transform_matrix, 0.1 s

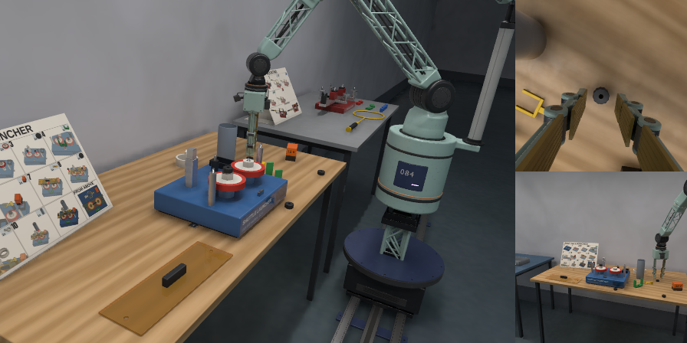R 497 -611 51, 0 1 -100, -94 -35 0, 48. Base. Camera 1953 96 570, -85 -39 -36, -45 89 9
matrix: 0.354 -0.935 -0.003 0.497 -0.935 -0.354 0.008 -0.611 -0.009 0.000 -1.000 0.051; gripper: 0.048
base: 0.000 0.000 0.000

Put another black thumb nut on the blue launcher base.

matrix: 0.354 -0.935 -0.001 0.497 -0.935 -0.354 -0.005 -0.611 0.004 0.002 -1.000 0.032
